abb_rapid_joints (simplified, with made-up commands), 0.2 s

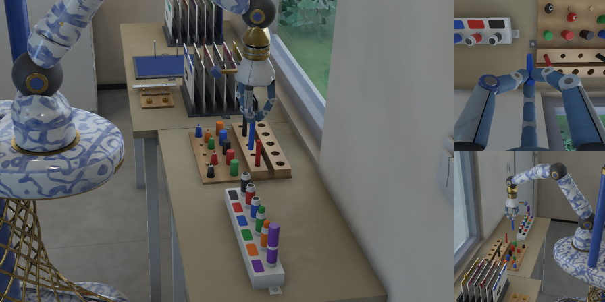R joints -25 29 -17 90 10 63 -77, 540 105 190, -1 1 -100, 13 99 0, 7, tips 0 -9 146, 10 6 146, -11 6 146. Torso joints 510. Base. Camera 758 -1243 867, -18 85 -49, 98 22 3
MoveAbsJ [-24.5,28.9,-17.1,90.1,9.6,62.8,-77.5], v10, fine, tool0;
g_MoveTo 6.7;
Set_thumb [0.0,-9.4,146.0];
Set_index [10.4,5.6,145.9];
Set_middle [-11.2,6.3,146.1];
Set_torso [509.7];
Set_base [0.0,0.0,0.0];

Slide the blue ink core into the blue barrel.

MoveAbsJ [-18.7,29.1,-17.5,88.7,9.5,64.1,-83.4], v300, fine, tool0;
g_MoveTo 0.0;
Set_thumb [0.0,2.2,139.9];
Set_index [-5.0,-2.8,136.1];
Set_middle [4.7,-2.0,135.9];
Set_base [-0.2,-0.1,0.0];
